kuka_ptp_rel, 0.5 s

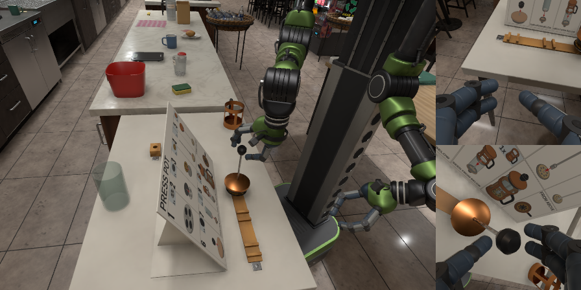R joints -43 31 65 5 -94 108, 530 103 191, 25 -52 -82, 34 -75 57, 37, tips 0 -28 146, 12 26 147, -12 26 146. L joints 63 -10 85 54 -110 -6, 376 370 91, 80 -19 -57, -24 -97 0, 24, tips 0 21 146, 12 -20 147, -12 -20 146. Torso joints 831. Base. Camera 885 546 642, -41 -67 -62, -88 48 5

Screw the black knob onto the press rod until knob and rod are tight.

R: PTP_REL {A1 3.64, A2 -11.42, A3 17.29, A4 -2.49, A5 -11.20, A6 -66.88}
R: GRIP(37.0)
L: PTP_REL {A1 -0.01, A2 0.13, A3 -0.18, A4 0.00, A5 0.02, A6 -0.01}
L: GRIP(23.9)
